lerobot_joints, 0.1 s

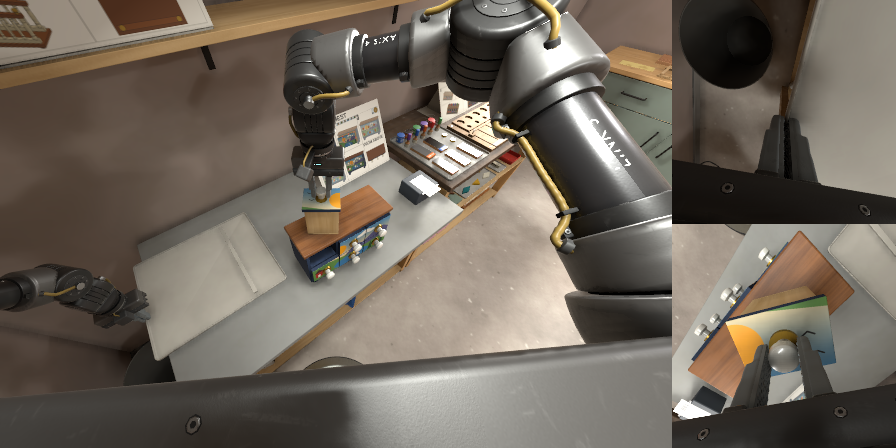R joints 110 -4 -113 81 -70 23 0, 537 0 369, 0 0 -100, 10 100 0, 26. L joints 62 64 -118 73 -36 2 136, 368 594 16, 0 0 -100, 53 -85 0, 3. Torso joints 909. Base. Camera 122 -6 795, 59 -5 -81, -8 -100 0
{"right_j1.pos": 109.9, "right_j2.pos": -3.6, "right_j3.pos": -112.5, "right_j4.pos": 81.0, "right_j5.pos": -69.6, "right_j6.pos": 23.3, "right_j7.pos": 0.3, "right_grip.pos": 24, "left_j1.pos": 61.5, "left_j2.pos": 63.9, "left_j3.pos": -117.8, "left_j4.pos": 73.0, "left_j5.pos": -35.6, "left_j6.pos": 1.9, "left_j7.pos": 135.6, "left_grip.pos": 3, "t1.pos": 908.5, "forward.pos": 0.0, "left.pos": 0.0, "turn_left.pos": 0.0}

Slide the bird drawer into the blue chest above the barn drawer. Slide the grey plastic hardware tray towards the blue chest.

{"right_j1.pos": 108.6, "right_j2.pos": -3.4, "right_j3.pos": -111.2, "right_j4.pos": 80.1, "right_j5.pos": -71.2, "right_j6.pos": 22.1, "right_j7.pos": 29.9, "right_grip.pos": 0, "left_j1.pos": 61.8, "left_j2.pos": 61.2, "left_j3.pos": -117.7, "left_j4.pos": 66.3, "left_j5.pos": -36.1, "left_j6.pos": 6.1, "left_j7.pos": 134.6, "left_grip.pos": 0, "t1.pos": 909.0, "forward.pos": 0.0, "left.pos": 0.0, "turn_left.pos": 0.0}
